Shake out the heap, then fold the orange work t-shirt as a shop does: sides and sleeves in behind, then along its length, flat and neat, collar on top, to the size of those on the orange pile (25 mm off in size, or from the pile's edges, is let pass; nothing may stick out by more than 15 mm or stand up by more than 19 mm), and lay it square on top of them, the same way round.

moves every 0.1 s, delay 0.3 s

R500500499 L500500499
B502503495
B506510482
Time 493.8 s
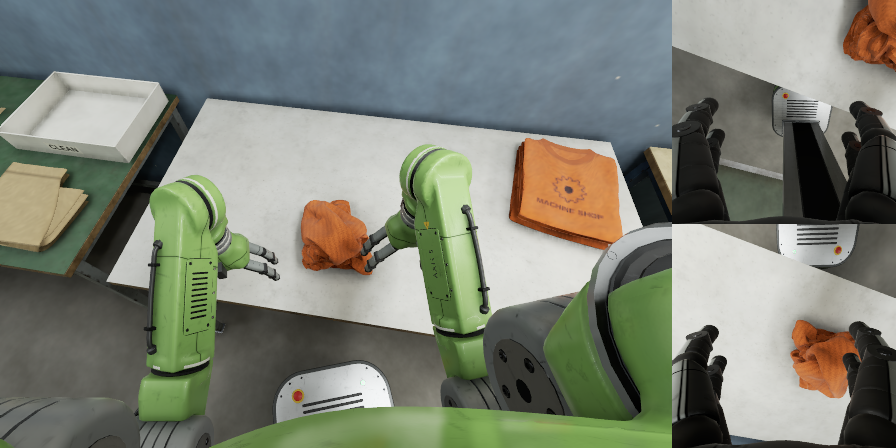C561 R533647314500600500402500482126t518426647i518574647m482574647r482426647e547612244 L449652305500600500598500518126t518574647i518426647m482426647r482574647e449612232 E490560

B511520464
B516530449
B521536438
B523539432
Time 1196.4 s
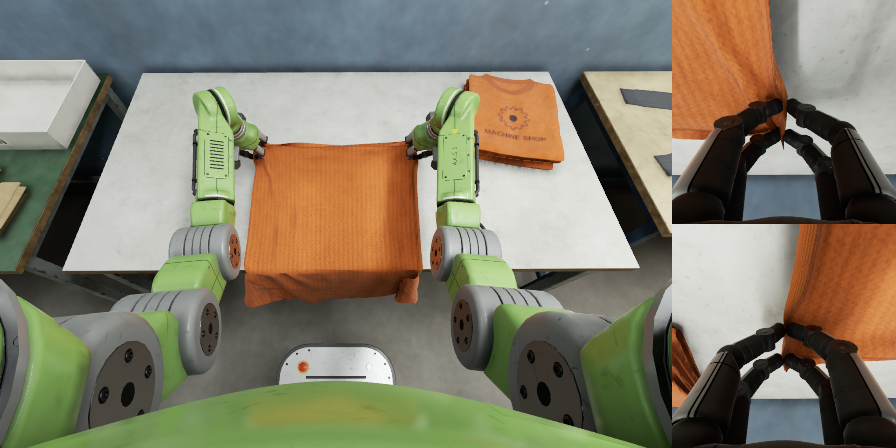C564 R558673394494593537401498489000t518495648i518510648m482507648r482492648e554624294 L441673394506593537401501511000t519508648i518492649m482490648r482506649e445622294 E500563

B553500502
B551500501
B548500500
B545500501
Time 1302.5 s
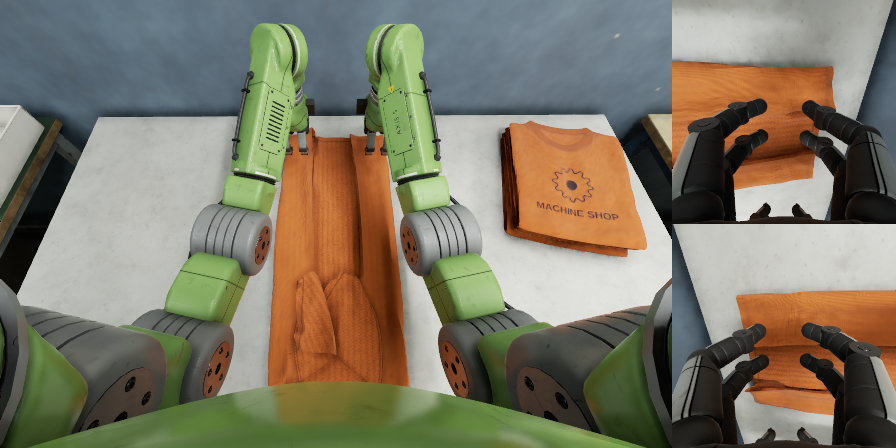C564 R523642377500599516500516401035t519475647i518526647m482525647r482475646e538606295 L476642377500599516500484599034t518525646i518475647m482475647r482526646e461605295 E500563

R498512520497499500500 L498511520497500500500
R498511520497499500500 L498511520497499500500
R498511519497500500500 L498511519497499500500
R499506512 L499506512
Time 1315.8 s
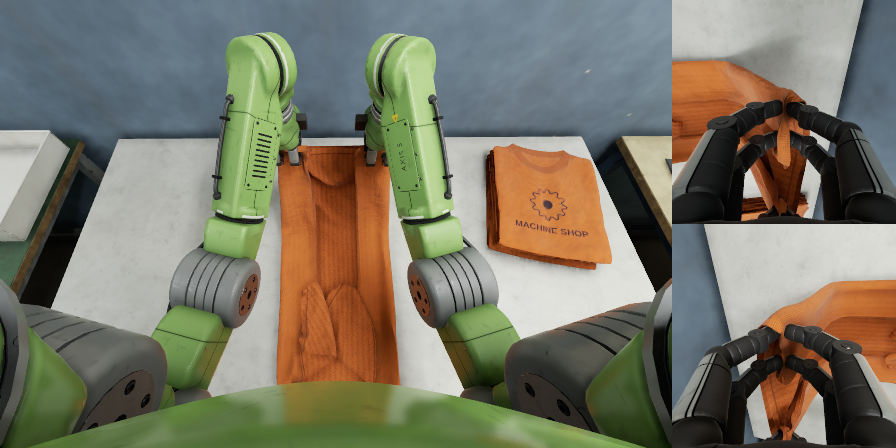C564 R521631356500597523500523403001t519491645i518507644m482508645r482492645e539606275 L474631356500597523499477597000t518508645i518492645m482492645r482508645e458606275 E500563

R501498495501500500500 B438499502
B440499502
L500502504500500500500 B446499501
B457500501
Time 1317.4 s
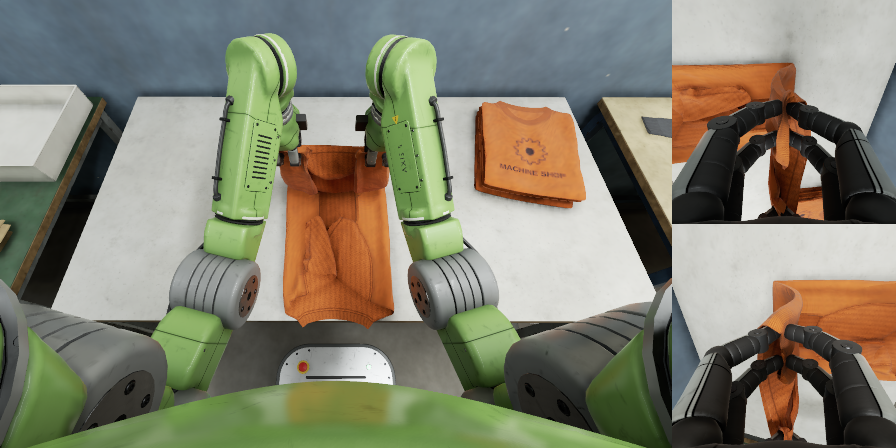C564 R521630356500597524500524403001t519491645i518507644m482508645r482492645e539607276 L474630356500597524499476597000t518508645i518492645m482492645r482508645e458607276 E500563

hold
hold
hold
hold
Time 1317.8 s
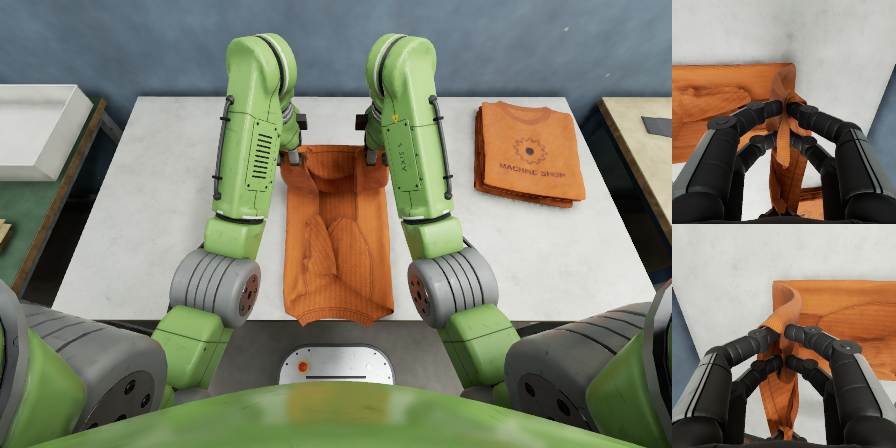C564 R521631356500597524500524403001t519491645i518507644m482508645r482492645e539607276 L474631357500597524499476597000t518508645i518492645m482492645r482508645e458607276 E500563

hold
hold
hold
hold
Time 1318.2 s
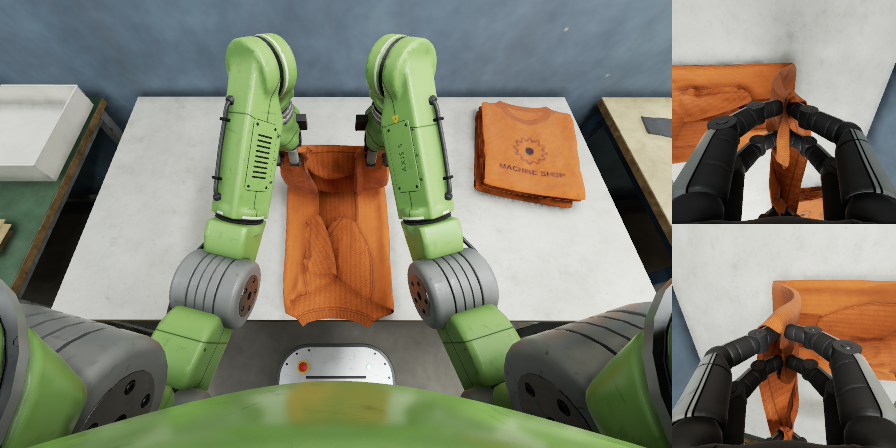C564 R521630356500597524500524403001t519491645i518507644m482508645r482492645e539607276 L474631357500597524499476597000t518508645i518492645m482492645r482508645e458607276 E500563

R500501488503500500500 L501500488503500500500
R501502477505500500500 L501502477505500500500
R501502471506500500500 L501502471506500500500
R501501471506500500500 L501502471506500500500
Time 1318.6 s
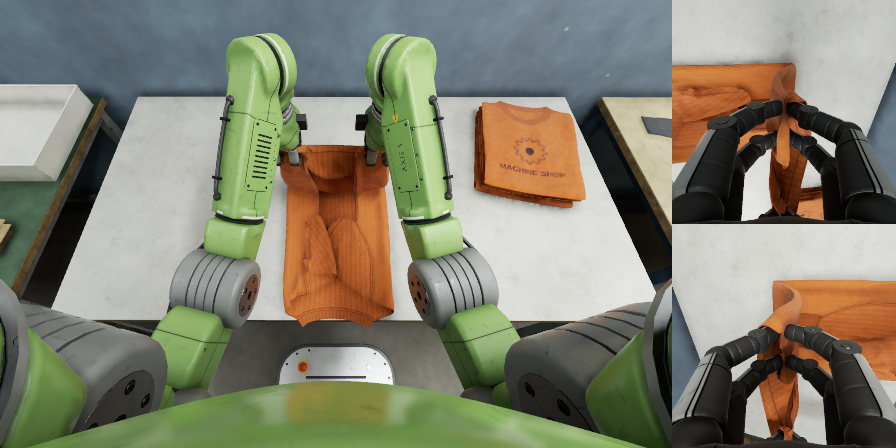C564 R521630356500597524500524403001t519491645i518507644m482508645r482492645e539607276 L474631357500597524499476597000t518508645i518492645m482492645r482508645e458607276 E500563

R501503473506500500500 L501503473506500501500
R501505475505500500500t500514494 L501504475505500501500
R501505475505501500500 L501505476505501500500
R501506475505501500500m500481491r500519491 L501506475506501500500
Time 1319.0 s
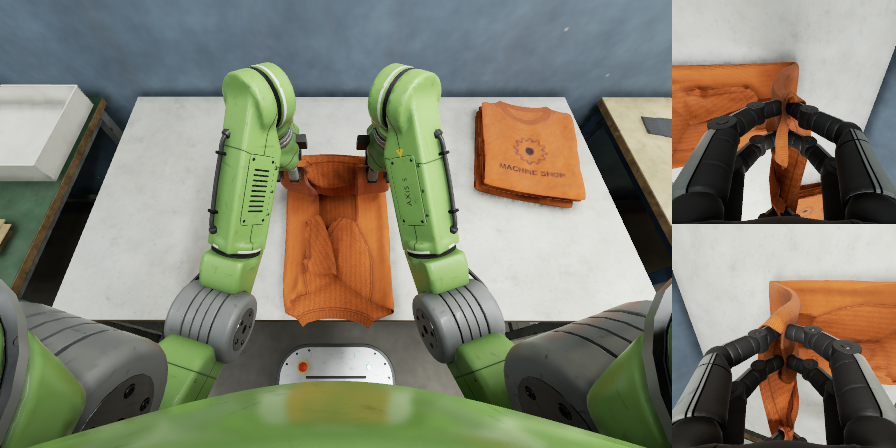C564 R521631347500595532500532405001t519491645i518507644m482508645r482492645e542613265 L475631347500595532499468595000t518508645i518492645m482492645r482508645e456613264 E500563

R500508474506500500500i500483492 L501509474506500500500
R500511474505500499500t500514493i500482492 L501511474505500500500
R500513475505500499500 L500513475505500500500
R500514477505500500500r500520490 L500514477505500500500
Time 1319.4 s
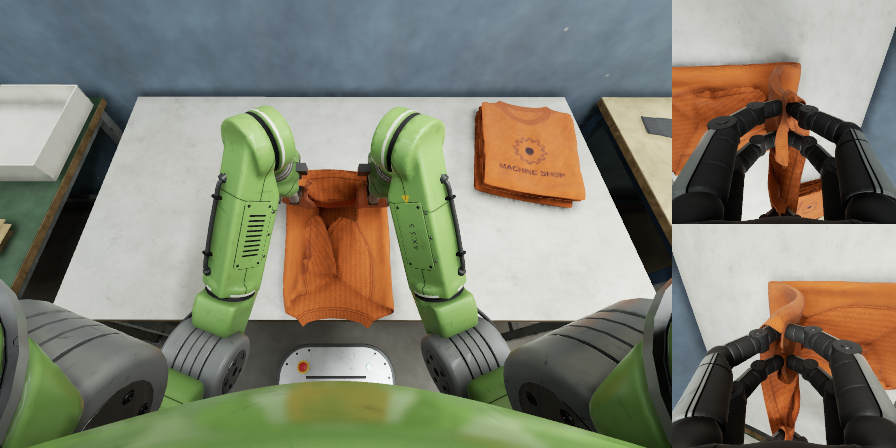C564 R522633337500592540500540408001t519491646i518508644m482508645r482492645e545619252 L475633337500592540500460592000t518508645i518493645m482492645r482508645e453619251 E500563

R500515477505500500500m500480490 L500515477505500500500
R500516477505500500500 L500515477505500500500
R500516477505500500500 L500516477505500500500
R500516478505500500500 L500517478505500500500
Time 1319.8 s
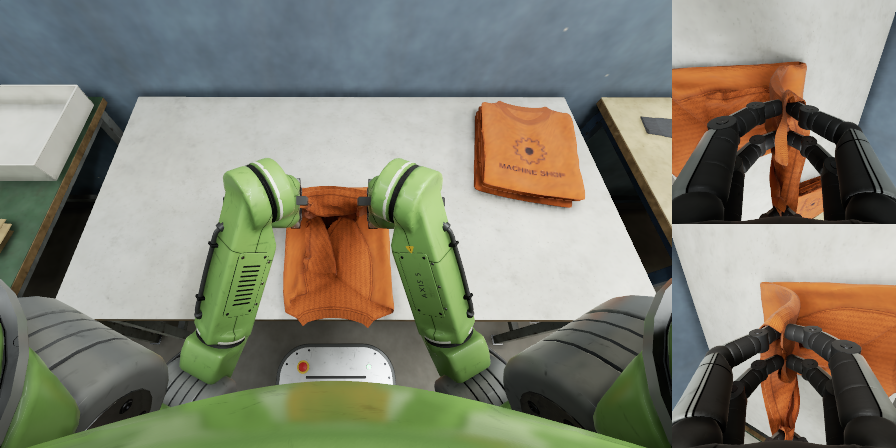C564 R522638327500588547500547412001t519491646i518507644m482508645r482492645e551624240 L475639328500588547500453588000t518509645i518493645m482492645r482508645e448624239 E500563

R500517479505500500500 L500518479504500500500
R500519480504500500500 L500519480504500500500
R500520482504500500500 L500520482504500500500
R500521483504500500500 L500521483504500500500
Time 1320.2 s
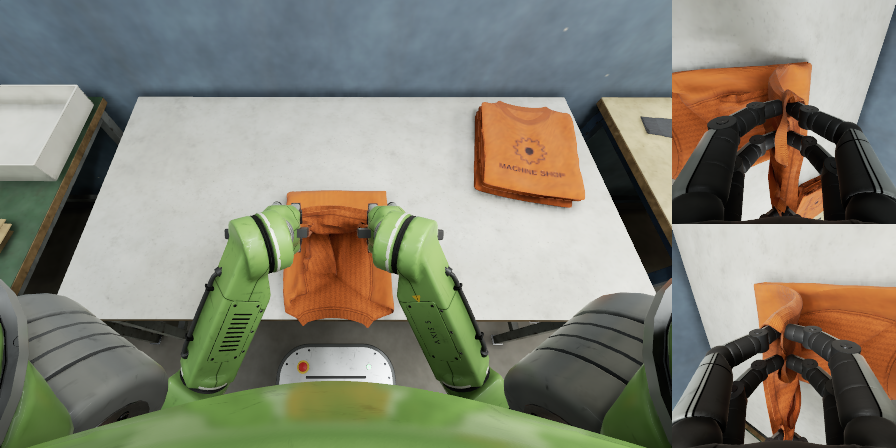C564 R522645318500584554500554416001t519491646i518507644m482508645r482492645e559627228 L475645319500584554500446584000t518509645i518493645m482492645r482508645e439627226 E500563

R500521483504500500500 L500521483504500500500
R500521483504500501500 L500521483504500500500
R500521483504499501500t500515493 L500520483504500500500
R500520484504499500500e518495498 L500519484504500500500e470498501
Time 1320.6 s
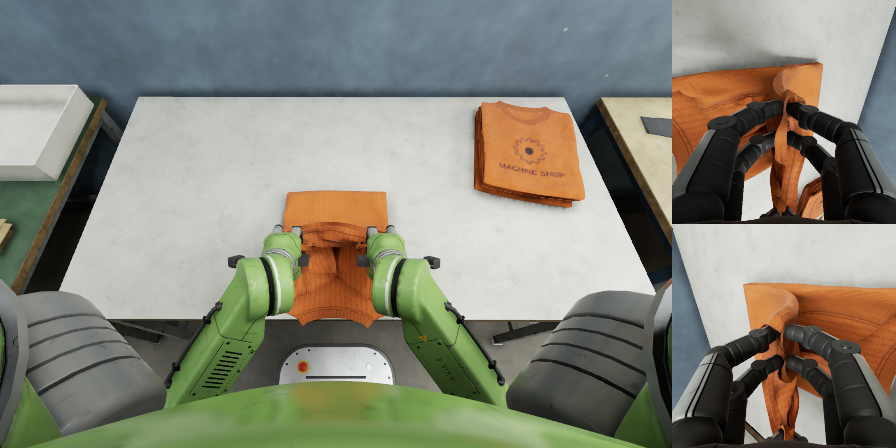C564 R522653311500581559500559419001t519491646i518507644m482508645r482492645e570627220 L475653311500581559500441581000t518509645i518493645m482492645r482508645e429627218 E500563

R500518486503500500500 L500519486504500500500
R500517487503500500500i500482491 L500518488503500500500
R500516489503500500500 L500516490502500500500
R500516491502500500500 L500515491502500500500
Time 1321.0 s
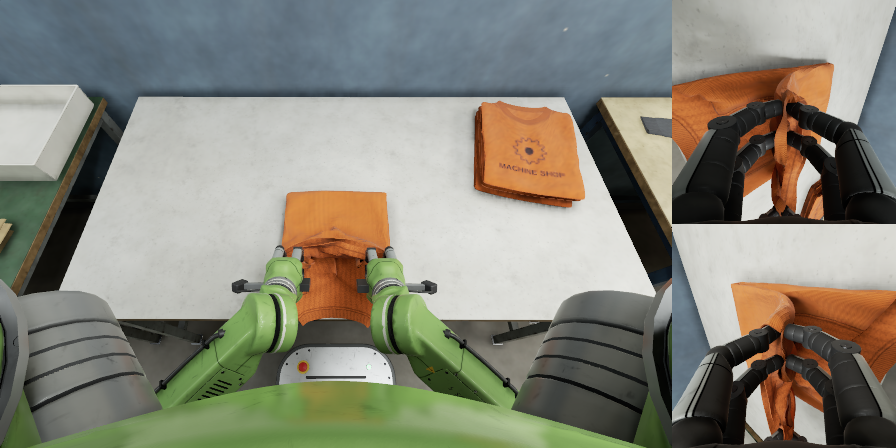C563 R522661304499577563500563423001t519491646i518507644m482508645r482492645e582625218 L475661304500577564500436577000t518509645i518493645m482492645r482508645e416625217 E500563

R500515491502500500500 L500515491502500500500
R500513491502500500500 L500514491502500500500
R500509494 L500509494
hold
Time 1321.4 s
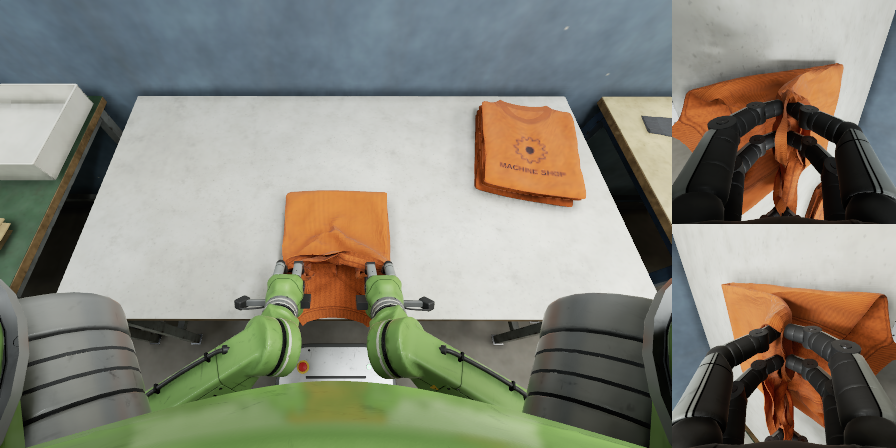C564 R522668299500575567500567425001t519491646i518507644m482508645r482492645e590624223 L475668300500574567500433574000t518509645i518493645m482492645r482508645e408623220 E500563

R500500500500500500500
hold
hold
hold
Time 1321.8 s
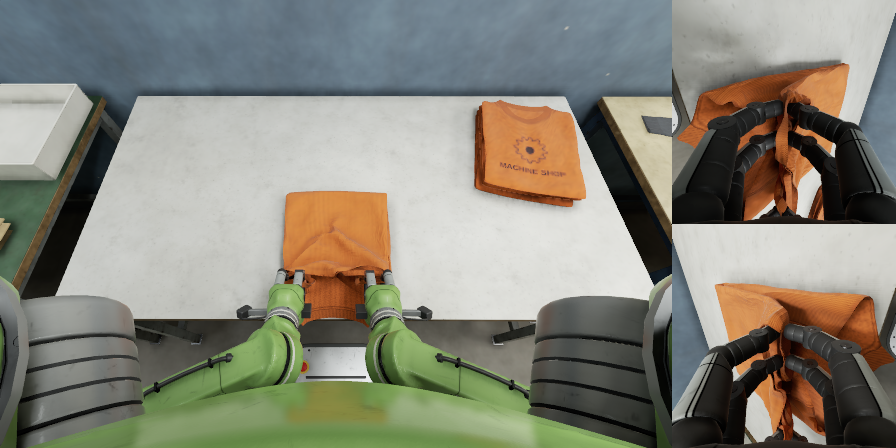C564 R522671297500573568500568427001t519491646i518507644m482508645r482492645e594623226 L475671297500573568500432573000t518509645i518493645m482492645r482508645e405623224 E500563

R500501500 L500500501
R499501501 L500501501
hold
L500500500
hold
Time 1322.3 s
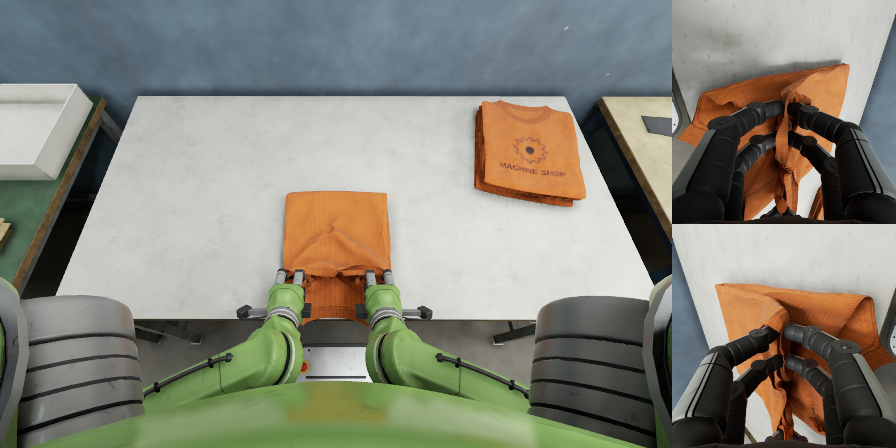C564 R522671297500573568500568427001t519491646i518507644m482508645r482492645e594623226 L475671298500573568500432573000t518509645i518493645m482492645r482508645e405623224 E500563

hold
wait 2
R501504497501500500500e504494505 L500504497501500500500e496494505
R502508494e507495510 L500508494e492494511
R502510493501500500500e505497506 L499510493501500500500e491499513
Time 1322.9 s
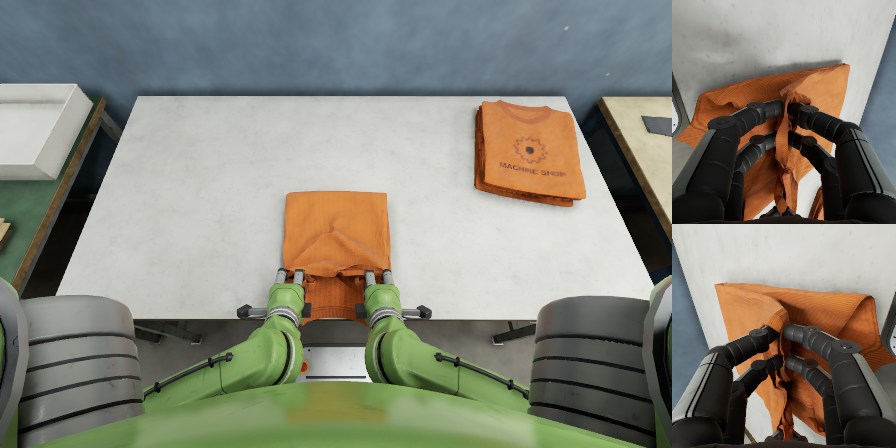C564 R522672297500573568500568427001t519491646i518507644m482508645r482492645e593623226 L475672298500573568500432573000t518509645i518493645m482492645r482508645e405623224 E500563

R501510494501500500500e503499504 L499510493501500500500e492503514
R501509493e502497505 L500509493501500500500e493502515
R502509492502500500500 L499509492501500500500
R501509492 L499510492501500500500
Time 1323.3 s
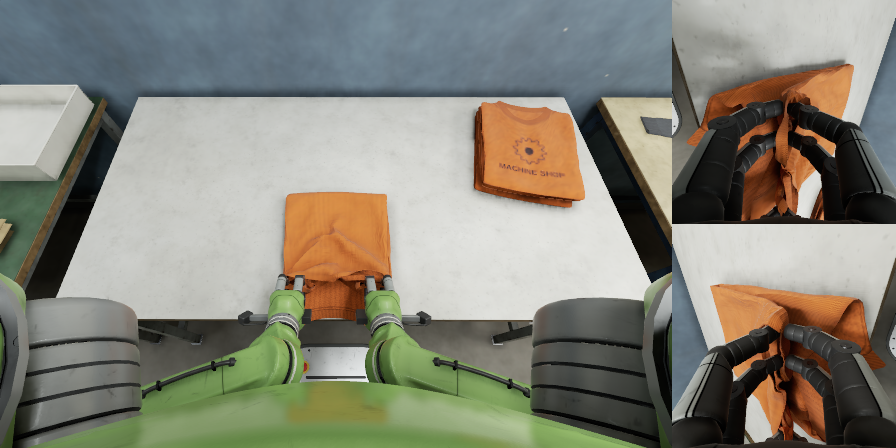C564 R522676295500573569500569427001t519491646i518507644m482508645r482492645e595623229 L475675296500572569500431572000t518509645i518493645m482492645r482508645e403623227 E500563

R501509493501500500500 L500509493
R501506496 L500506496
Re501505503 Le500500500
hold
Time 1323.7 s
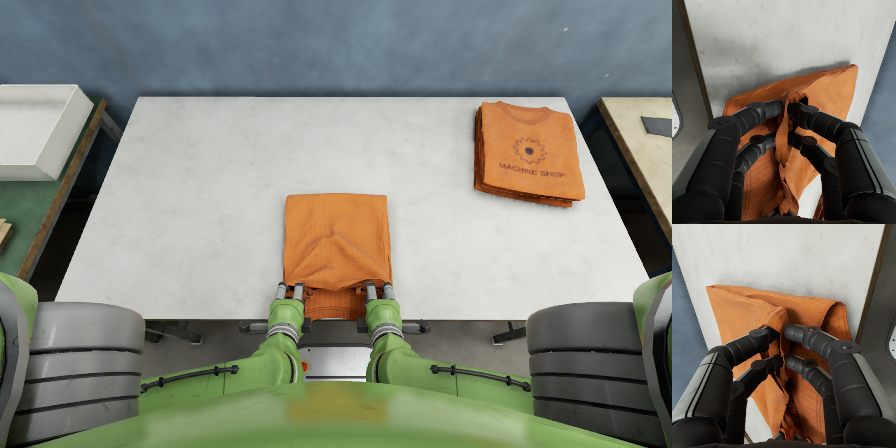C564 R523679292500571570500570429001t519491646i518507644m482508645r482492645e598622235 L475680292500571570500430571000t518509645i518493645m482492645r482508645e400623234 E500563

L500499499
hold
hold
hold
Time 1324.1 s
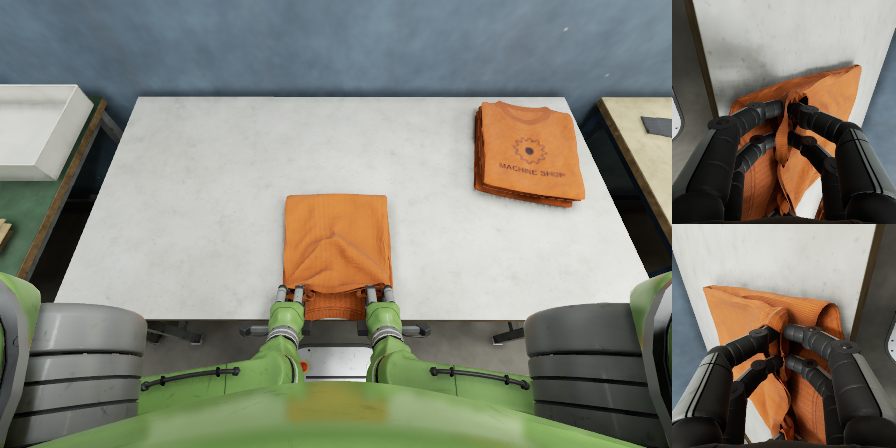C564 R523680292500571570500570429001t519491646i518507644m482508645r482492645e598623237 L474681292500571570500430571000t518509645i518493645m482492645r482508645e400623236 E500563

hold
L500500500501500500500t500487494i500517492m500517492r500482491
Rt500512494i500485493m500484492r500517492 Lt500490496i500513495m500513495r500487494
Rt500505498i500495499m500494498r500506498 Lt500492496i500511495m500511495r500488494
R500499500t500497500i500505502m500504501r500497501 L500499500t500494497i500508496m500508496r500491496
Rt500496500i500506502m500506501r500495501 Lt500499499i500501499m500502499r500498499
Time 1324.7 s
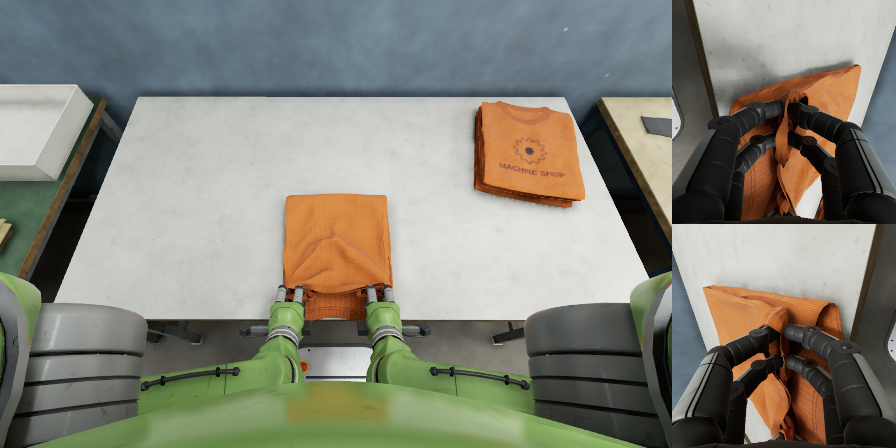C564 R523680292500571570500570429001t519491646i518507644m482508645r482492645e598623237 L474680292500571571500429571000t518509646i518493645m482492645r482508645e400623236 E500563

Ri500506502m500506501r500494501 Lt500504501i500495502m500496502r500504501
Rr500496501 Lt500505501i500494502m500495502r500506501
Ri500501500m500501500r500499500 Li500494502m500495502
Rt500498500i500502500m500502500r500498500 Li500497500
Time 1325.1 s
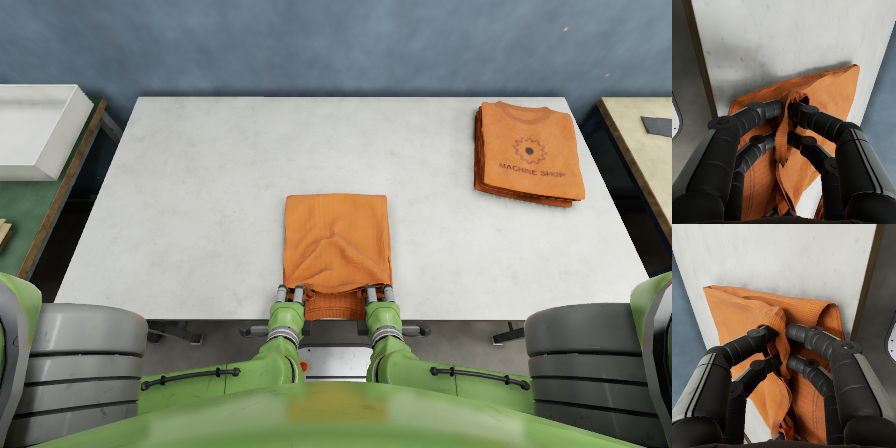C564 R523680292500571570500570429007t519488646i518511646m482511646r482489646e598623237 L475680292500570571500429570001t518509646i518492645m482491645r482508645e400623236 E500563

Rt500497500i500502500r500498500 Lt500503500i500496500m500496500r500503500
R500499500i500502500 L500499500
hold
Rt500499500i500502500m500502500r500498500 Lt500501500i500498500r500502500
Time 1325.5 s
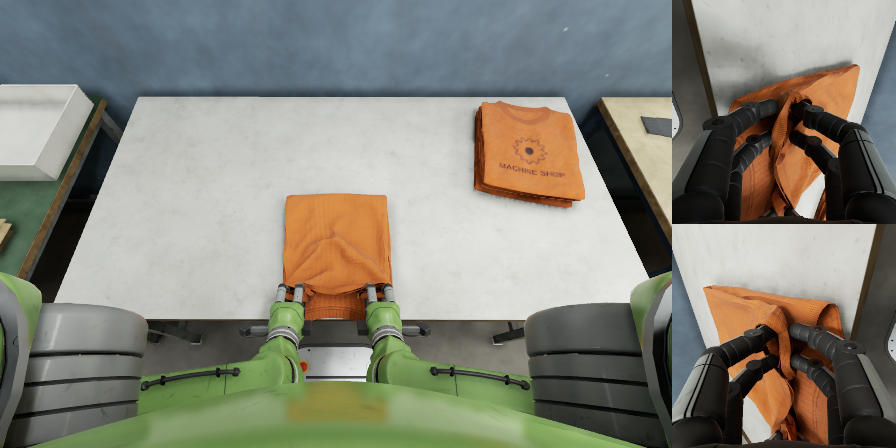C564 R523680292500571570500570429013t519485646i518514647m482515646r482485647e598623237 L475680292500570571500429570012t518514647i518486647m482486647r482514646e400623236 E500563

Rt500497500i500503500m500503500r500497500 Lt500503500i500497500m500497500r500503500
Ri500503500
hold
Lr500501500
R500499498 L500499497
R500498494 L500498494
R500497492 L500497492
